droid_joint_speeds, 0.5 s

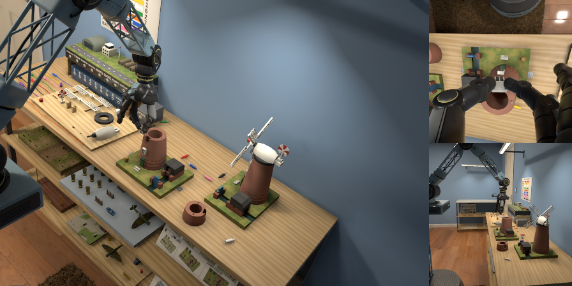R joints 6 34 13 104 -19 53 -68, 671 6 223, -14 -15 -98, 4 99 -16, 12, tips 0 -20 175, 30 95 176, 0 15 176, -30 94 176. Torso joints 578. Base. Camera -250 -865 1106, 70 41 -58, 60 -78 18

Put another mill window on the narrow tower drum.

[0.00, 0.06, -0.02, -0.05, -0.04, -0.01, -0.02, 1.00, 0.000, 0.000, 0.000, 0.000, 0.000, 0.000, 0.000, 0.000, 0.000, 0.000, 0.000, 0.000, 0.000, 0.000, 0.000, 0.000]
